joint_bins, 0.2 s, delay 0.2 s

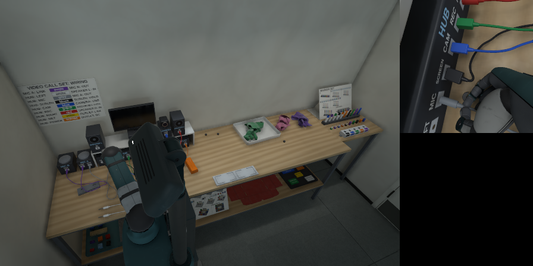R joints 76 74 71 4 133, 249 -699 36, 61 -64 -46, -60 0 -80, 0, tips 17 40 106, 19 55 108, 7 43 68. Torso joints 744. Base. Camera 6 494 1282, -27 -70 -66, -94 34 3

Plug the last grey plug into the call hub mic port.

128 130 124 130 128 0 128 128 128 128 128 128 128 129 127 128 128 128 128
